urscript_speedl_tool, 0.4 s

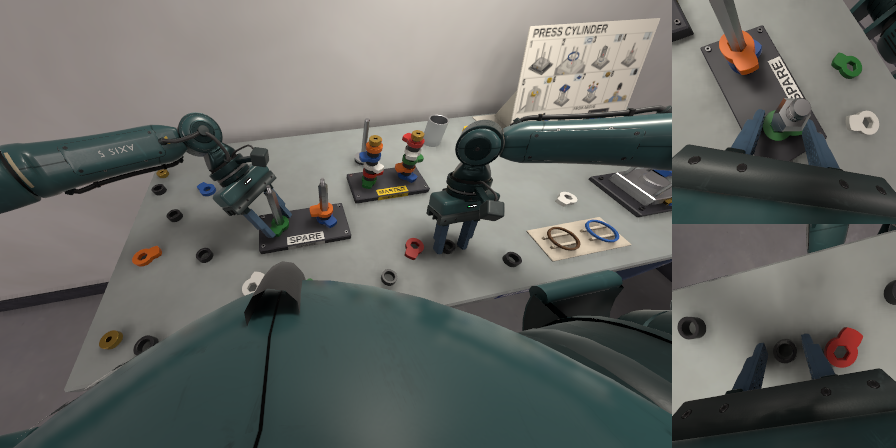R 242 406 247, 6 94 -34, -98 -1 -20, 46. L -127 387 292, 51 82 -26, -47 1 -88, 49. Base. Head -11 53. Camera 426, 0 80 60, 100 0 0

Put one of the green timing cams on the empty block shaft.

speedl(in_tool([0.000, 0.000, 0.000, 0.00, 0.00, 0.00]), a=5) # right
rq_move(242) # right
speedl(in_tool([0.000, 0.000, 0.000, 0.00, 0.00, 0.00]), a=5) # left
rq_move(110) # left
set_base([0.000, 0.000, 0.000])
set_head([0.00, 0.00])
